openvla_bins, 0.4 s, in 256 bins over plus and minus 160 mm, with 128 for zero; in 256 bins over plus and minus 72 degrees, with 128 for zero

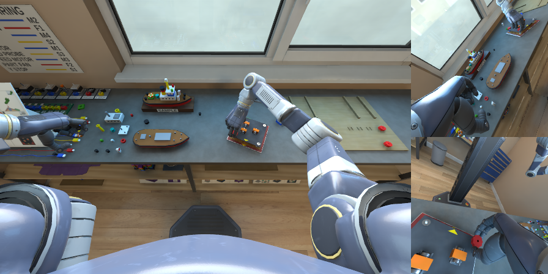R 145 -23 702, -1 54 84, -57 69 -45, 23, tips 15 27 124, 23 65 125, 6 64 126, -10 43 56, -22 42 51. L -420 12 467, 1 54 84, -48 74 -47, 21, tips 17 -22 107, 17 -72 108, 6 -43 74, -10 -40 66, -21 -39 60. Base. Head 0 57. Camera 632, 0 -54 -84

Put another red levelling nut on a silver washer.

127 128 128 128 128 128 81 128 117 130 128 135 129 128 135 130 128 128 128 128 128 128 128 128 128 128 128 128 55 128 128 128 128 128 128 128 128 128 128 128 128 128 128 128 128 128 128 128 128
